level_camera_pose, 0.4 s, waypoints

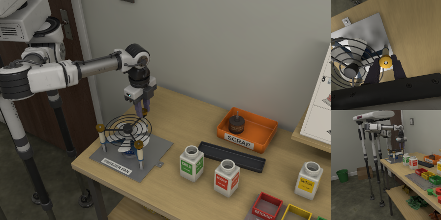R -118 876 1041, 0 100 0, 63 0 77, 27. Base. Camera 998, -3 64 76, 100 5 0
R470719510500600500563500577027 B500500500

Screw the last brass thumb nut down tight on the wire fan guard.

R470719510500600500597500524042
